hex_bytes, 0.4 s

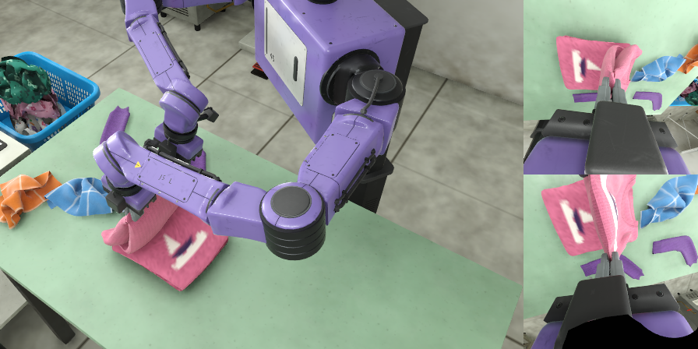R -202 826 713, -23 97 -1, -82 -19 54, 6. L -273 826 603, -12 98 16, -82 -19 54, 8. Base. Camera 1835, 0 76 65, 100 0 0

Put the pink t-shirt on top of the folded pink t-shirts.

7CD5C394B7597F17E7EF380F5CF94F7457EF80EECF800800800
